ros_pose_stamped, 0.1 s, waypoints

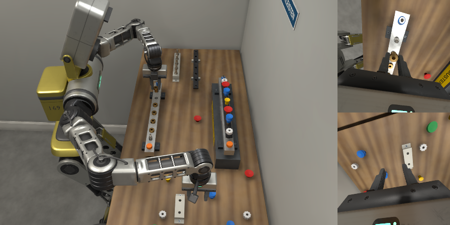R 469 -458 132, 0 0 -100, -99 11 0, 46. L 339 165 109, 0 0 -100, 99 -12 0, 22. Base. Camera 354 -1013 1113, 3 70 -71, 100 -5 -2
right_pose: {position: {x: 0.4686, y: -0.4582, z: 0.1320}, orientation: {x: -0.665, y: 0.746, z: 0.002, w: 0.001}}
right_gripper: {position: 0.0463}
left_pose: {position: {x: 0.3387, y: 0.1650, z: 0.1086}, orientation: {x: -0.748, y: -0.663, z: 0.000, w: 0.003}}
left_gripper: {position: 0.0222}
base: {forward: 0.0000, left: 0.0000, turn_left: 0.000}

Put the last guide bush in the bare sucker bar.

right_pose: {position: {x: 0.4685, y: -0.4579, z: 0.1322}, orientation: {x: -0.665, y: 0.746, z: 0.002, w: 0.001}}
left_pose: {position: {x: 0.3379, y: 0.1548, z: 0.0888}, orientation: {x: -0.753, y: -0.658, z: 0.001, w: 0.001}}
left_gripper: {position: 0.0123}
base: {forward: -0.0006, left: 0.0000, turn_left: 0.000}
